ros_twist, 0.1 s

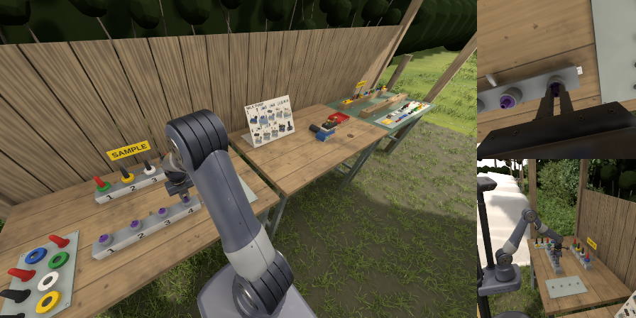R 508 79 950, 0 0 -100, 0 -100 0, 14. Base. Camera 11 108 1579, 62 -41 -67, -55 -84 0

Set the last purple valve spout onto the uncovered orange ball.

twist: {linear: {x: 0.002, y: -0.003, z: -0.018}, angular: {x: 0.00, y: 0.00, z: 0.00}}
gripper: {position: 0.008}
cmd_vel: {linear: {x: 0.000, y: 0.000}, angular: {z: 0.00}}
